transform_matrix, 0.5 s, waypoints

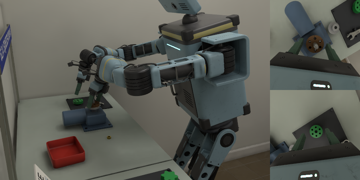R 575 -336 90, 33 -4 -94, -15 -99 -1, 68. L 502 -72 108, 29 -20 -93, -56 -83 0, 76. Base. Camera 575 1161 570, -21 -93 -31, -98 22 0
right matrix: 0.933 -0.149 0.329 0.575 -0.144 -0.989 -0.041 -0.336 0.331 -0.009 -0.944 0.090; gripper: 0.068
left matrix: 0.772 -0.562 0.295 0.502 -0.524 -0.827 -0.205 -0.072 0.359 0.004 -0.933 0.108; gripper: 0.076
base: 0.000 0.000 0.000

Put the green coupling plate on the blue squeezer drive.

right matrix: 0.883 -0.353 0.310 0.575 -0.335 -0.936 -0.109 -0.336 0.328 -0.007 -0.945 0.060; gripper: 0.076
left matrix: 0.772 -0.562 0.295 0.502 -0.524 -0.827 -0.205 -0.072 0.359 0.004 -0.933 0.133; gripper: 0.018
base: -0.001 0.000 0.000
